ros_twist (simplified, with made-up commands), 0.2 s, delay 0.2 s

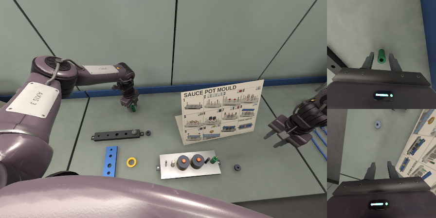R 450 -386 1032, 0 0 -100, 70 72 0, 34. L 580 309 896, 0 0 -100, 97 -25 0, 44. Base. Camera 128 15 1584, 57 13 -81, 21 -98 0

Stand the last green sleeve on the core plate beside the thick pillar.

right_twist: {linear: {x: 0.000, y: 0.000, z: 0.000}, angular: {x: 0.00, y: 0.00, z: 0.00}}
right_gripper: {position: 0.034}
left_twist: {linear: {x: 0.000, y: 0.000, z: 0.000}, angular: {x: 0.00, y: 0.00, z: 0.00}}
left_gripper: {position: 0.009}
cmd_vel: {linear: {x: 0.000, y: 0.000}, angular: {z: 0.00}}
